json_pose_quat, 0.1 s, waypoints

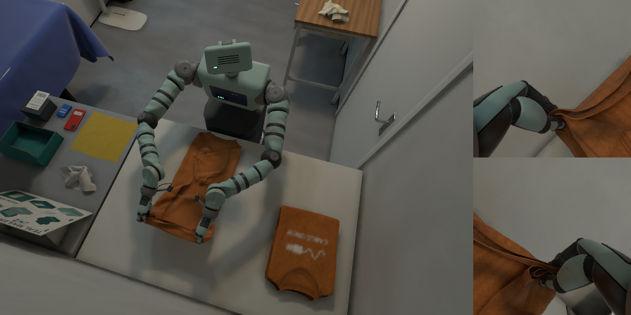R 809 -135 154, 48 0 -88, 88 0 48, 0, tips 13 30 105, 17 42 106, 2 42 105. L 811 112 154, 48 0 -88, -88 0 -48, 0, tips 13 -30 106, 18 -42 106, 6 -43 106. Base. Camera 922 299 1315, -40 -13 -91, -32 95 1
{"right": {"position": [0.809, -0.135, 0.154], "rotation": [0.174, 0.685, 0.686, 0.174], "gripper": 0.000, "thumb": [0.013, 0.030, 0.105], "index": [0.017, 0.042, 0.106], "middle": [0.002, 0.042, 0.105]}, "left": {"position": [0.811, 0.112, 0.154], "rotation": [0.177, -0.685, 0.685, -0.175], "gripper": 0.000, "thumb": [0.013, -0.030, 0.106], "index": [0.018, -0.042, 0.106], "middle": [0.006, -0.043, 0.106]}, "base": [0.000, 0.000, 0.000]}

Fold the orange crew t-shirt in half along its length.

{"right": {"position": [0.825, -0.135, 0.125], "thumb": [0.016, 0.058, 0.092], "index": [0.016, 0.025, 0.097], "middle": [0.004, 0.035, 0.101]}, "left": {"position": [0.827, 0.111, 0.124], "rotation": [0.172, -0.683, 0.688, -0.176], "thumb": [0.015, -0.060, 0.092], "index": [0.016, -0.024, 0.097], "middle": [0.005, -0.034, 0.101]}, "base": [0.001, 0.000, 0.000]}
